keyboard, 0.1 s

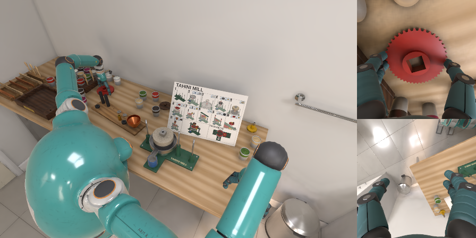R 228 618 262, 1 100 1, -66 0 75, 115, tips 0 -67 146, 12 65 147, -12 66 147. L -525 911 1201, 0 100 0, 67 0 -74, 115, tips 0 67 146, 12 -65 147, -12 -66 147. Base. Camera 926, 2 71 70, 100 -3 0

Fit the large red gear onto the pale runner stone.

R> x1 L> r3 x15
